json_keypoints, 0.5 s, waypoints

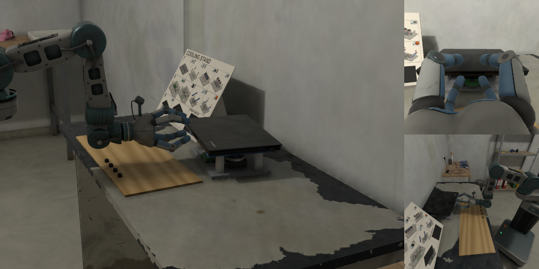R 480 -559 129, 56 -83 0, -59 -40 -70, 56, tips 0 -38 158, 38 0 157, 0 38 158, -38 0 158. Base. Camera -1012 -1143 641, 90 31 -32, 33 -94 1
{"arm": {"points": [412.7, -459.6, 128.4, 502.5, -543.6, 155.4, 457.9, -574.1, 101.8], "thumb": [0.0, -37.6, 157.8], "index": [37.5, 0.0, 157.1], "middle": [0.0, 37.5, 157.5], "ring": [-37.8, 0.0, 157.7]}, "base": [0.0, 0.0, 0.000]}

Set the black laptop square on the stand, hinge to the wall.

{"arm": {"points": [405.7, -450.1, 189.8, 495.6, -533.9, 217.3, 451.0, -564.6, 163.5], "index": [37.4, 0.0, 157.2], "middle": [0.0, 37.8, 157.6], "ring": [-37.7, 0.0, 157.8]}, "base": [0.1, 0.0, 0.000]}
